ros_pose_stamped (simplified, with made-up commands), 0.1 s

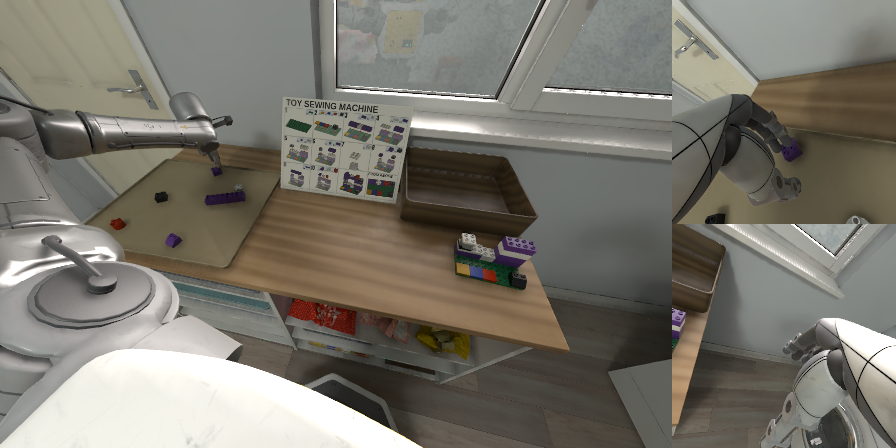R 463 -469 249, 0 0 -100, 97 -26 0, 104, tips 9 -10 133, 25 112 135, 7 113 135, -11 113 131. L 596 710 87, 0 -1 -100, -52 -85 1, 41, tips 14 -22 134, 25 -79 135, 7 -80 135, -11 -44 72. Base. Head 24 48. Camera 125 33 533, 61 27 -74, 41 -91 0
right_pose: {position: {x: 0.4633, y: -0.4688, z: 0.2486}, orientation: {x: 0.793, y: 0.610, z: -0.001, w: 0.001}}
right_gripper: {position: 0.1037}
right_thumb: {thumb_x: 0.0088, thumb_y: -0.0100, thumb_z: 0.1331}
right_index: {index_x: 0.0249, index_y: 0.1123, index_z: 0.1349}
right_middle: {middle_x: 0.0065, middle_y: 0.1127, middle_z: 0.1353}
right_ring: {ring_x: -0.0114, ring_y: 0.1131, ring_z: 0.1313}
left_pose: {position: {x: 0.5963, y: 0.7104, z: 0.0867}, orientation: {x: 0.963, y: -0.269, z: 0.000, w: 0.003}}
left_gripper: {position: 0.0415}
left_thumb: {thumb_x: 0.0139, thumb_y: -0.0221, thumb_z: 0.1340}
left_index: {index_x: 0.0253, index_y: -0.0794, index_z: 0.1354}
left_middle: {middle_x: 0.0069, middle_y: -0.0801, middle_z: 0.1352}
left_ring: {ring_x: -0.0107, ring_y: -0.0435, ring_z: 0.0716}
base: {forward: 0.0000, left: 0.0000, turn_left: 0.000}
head: {pan: 0.418, tilt: 0.837}

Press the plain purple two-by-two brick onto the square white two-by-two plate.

right_pose: {position: {x: 0.4633, y: -0.4690, z: 0.2484}, orientation: {x: 0.793, y: 0.610, z: -0.001, w: 0.001}}
left_pose: {position: {x: 0.5973, y: 0.7425, z: 0.0859}, orientation: {x: 0.967, y: -0.255, z: 0.000, w: -0.002}}
left_gripper: {position: 0.0412}
left_thumb: {thumb_x: 0.0137, thumb_y: -0.0220, thumb_z: 0.1340}
left_index: {index_x: 0.0253, index_y: -0.0787, index_z: 0.1354}
left_middle: {middle_x: 0.0068, middle_y: -0.0803, middle_z: 0.1351}
left_ring: {ring_x: -0.0104, ring_y: -0.0435, ring_z: 0.0715}
